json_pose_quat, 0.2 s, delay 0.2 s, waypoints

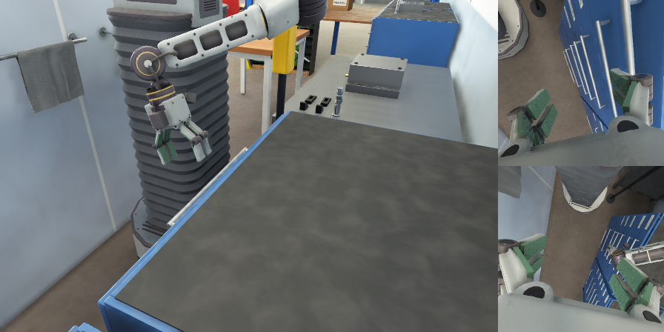R 424 75 626, 0 0 -100, 0 100 0, 112. L 497 373 151, 0 33 -94, 0 94 33, 98. Camera 1079 810 565, -77 -35 -52, -42 91 1
{"right": {"position": [0.424, 0.075, 0.626], "rotation": [0.001, 0.000, -1.000, 0.001], "gripper": 0.112}, "left": {"position": [0.497, 0.373, 0.151], "rotation": [0.002, 0.000, 0.986, 0.168], "gripper": 0.098}}

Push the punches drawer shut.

{"right": {"position": [0.424, 0.076, 0.626]}, "left": {"position": [0.497, 0.364, 0.178], "rotation": [0.002, 0.000, 0.994, 0.110], "gripper": 0.112}}
